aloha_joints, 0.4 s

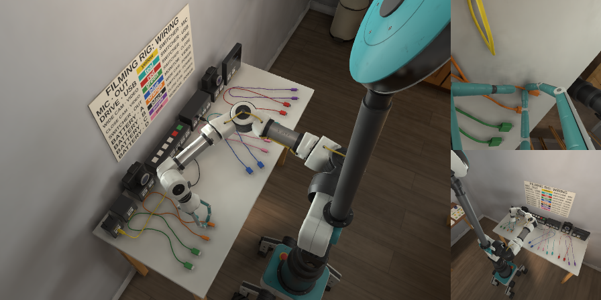R joints 102 8 -108 77 -63 85 58, 446 98 11, -37 -3 -93, -92 -9 38, 15, tips 0 -29 167, 7 1 199, -6 1 199. Torso joints 248. Base. Camera 146 500 1367, 25 -47 -85, -88 -47 0
[1.777, 0.139, -1.879, 1.345, -1.093, 1.489, 1.017, 0.09, 0.000, -0.029, 0.167, 0.007, 0.001, 0.199, -0.006, 0.001, 0.199, 0.248, 0.000, 0.000, 0.000]

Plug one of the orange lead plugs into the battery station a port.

[1.814, 0.142, -1.886, 1.353, -1.068, 1.511, 0.974, 0.17, 0.000, -0.029, 0.167, -0.017, -0.002, 0.190, 0.016, -0.003, 0.190, 0.248, 0.000, 0.000, 0.000]
